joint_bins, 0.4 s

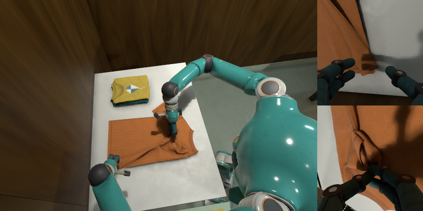R joints 96 51 -52 107 -77 83 -46, 436 -5 824, -25 43 -87, 44 -75 -50, 0, tips 0 -3 142, 12 5 145, -12 3 144. L joints 130 76 -103 87 -66 61 135, 627 250 839, 18 -24 -95, -20 94 -27, 51, tips 0 35 146, 12 -33 147, -12 -34 147. Torso joints 329. Base. Camera 362 339 1660, 20 -48 -85, -94 -35 -2

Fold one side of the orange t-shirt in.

119 132 132 125 133 123 119 0 128 128 128 128 128 128 128 128 128 126 139 124 145 115 103 175 106 128 128 128 128 128 128 128 128 128 128 128 128 128
